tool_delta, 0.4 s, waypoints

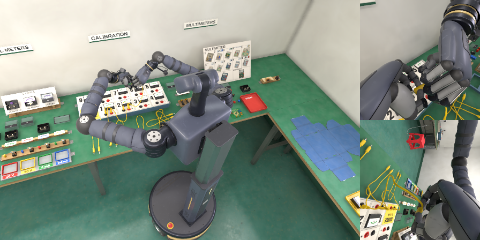R -197 1046 1084, -72 68 8, -10 1 -100, 5, tips 17 30 107, 19 57 108, 6 43 74, -10 40 66, -22 39 60. L -199 1056 1087, 58 82 -4, -8 0 -100, 0, tips 18 -36 105, 19 -56 107, 6 -45 63, -10 -43 56, -22 -42 51. Base. Camera 1343, 6 78 62, 100 -8 0

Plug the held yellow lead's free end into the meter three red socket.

R499499500501500500495t503520490i504484488m500500498r500500498l500500498 L500500500t502483491i505519483 B500500500
